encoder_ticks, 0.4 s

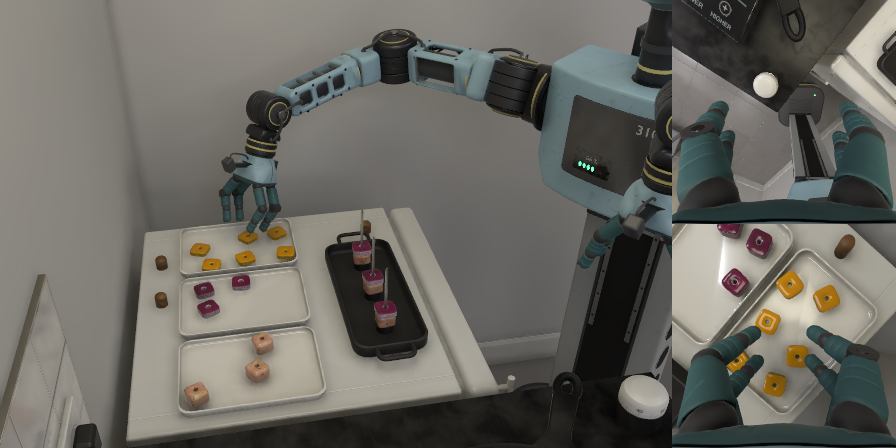R joints 110 93 -117 87 -84 59 -104, 471 -559 70, 41 6 -91, 11 -99 -2, 47, tips 19 -31 131, 19 31 131, -19 32 131, -19 -32 131. L joints 118 47 -89 109 -64 104 -25, 399 163 284, 0 0 -100, 0 -100 0, 112, tips 19 66 131, 19 -66 131, -19 -66 131, -19 66 131. Torso joints 682. Base. Camera 1164 384 837, -59 -59 -56, -70 71 -1
3302,3112,713,3039,1094,2723,859,47,19,-31,131,19,31,131,-19,32,131,-19,-32,131,3395,2587,1038,3291,1320,3232,1767,112,19,66,131,19,-66,131,-19,-66,131,-19,66,131,682,0,0,2048

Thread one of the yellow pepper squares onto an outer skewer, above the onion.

3265,3093,688,2985,1116,2663,840,47,19,-31,131,19,32,131,-19,32,131,-19,-32,131,3395,2588,1038,3291,1320,3233,1767,112,19,66,131,19,-66,131,-19,-66,131,-19,66,131,682,0,0,2048
